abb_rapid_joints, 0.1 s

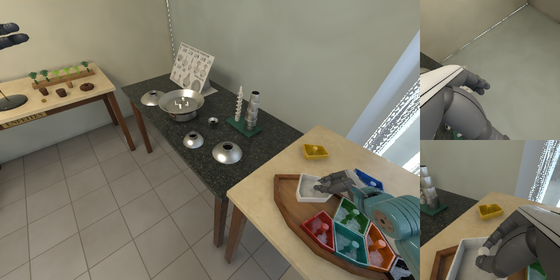R joints 9 35 -13 115 21 -60 73, 505 -250 119, 32 52 -79, 85 -53 0, 5, tips 15 32 124, 16 59 125, 6 44 63. L joints -1 43 62 131 94 -61 88, 365 400 529, 54 -83 17, -84 -53 9, 96, tips 15 12 123, 21 -106 124, 4 -106 125. Torso joints 388. Base. Camera 124 17 609, 71 15 -69, 20 -98 0
T_ROB_R: MoveAbsJ [9.3,35.4,-13.5,115.4,20.6,-60.1,73.4], vmax, fine, tool0;
T_ROB_R: g_MoveTo 4.8;
T_ROB_R: Set_thumb [15.1,32.0,124.0];
T_ROB_R: Set_index [15.6,59.0,125.4];
T_ROB_R: Set_middle [6.3,44.5,63.0];
T_ROB_L: MoveAbsJ [-1.2,43.4,61.7,130.8,93.8,-61.4,88.3], vmax, fine, tool0;
T_ROB_L: g_MoveTo 96.0;
T_ROB_L: Set_thumb [15.1,11.9,123.1];
T_ROB_L: Set_index [21.2,-105.6,124.3];
T_ROB_L: Set_middle [4.1,-106.1,125.3];
Set_torso [387.9];
Set_base [0.0,0.0,0.0];

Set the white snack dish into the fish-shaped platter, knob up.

T_ROB_R: MoveAbsJ [16.4,36.5,-18.9,107.4,30.5,-54.6,63.7], vmax, fine, tool0;
T_ROB_R: g_MoveTo 0.0;
T_ROB_R: Set_thumb [16.9,46.5,119.2];
T_ROB_R: Set_index [17.8,44.3,119.9];
T_ROB_R: Set_middle [6.2,44.5,62.9];
T_ROB_L: MoveAbsJ [-1.2,43.4,61.7,130.8,93.9,-61.5,88.3], vmax, fine, tool0;
Set_base [-0.1,-0.3,0.0];
